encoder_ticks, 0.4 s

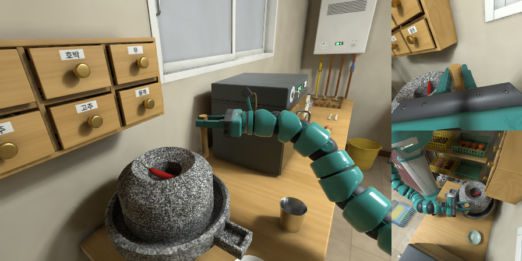R joints -2 19 -19 18 36 -21 139, 724 299 312, 36 93 1, 93 -36 0, 26. Torso joints 553. Camera 151 381 525, 92 -10 -39, -14 -99 -6
2027,2266,1832,2254,2460,1809,3629,26,553

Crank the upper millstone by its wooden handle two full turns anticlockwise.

2028,2277,1835,2239,2459,1823,3625,22,553
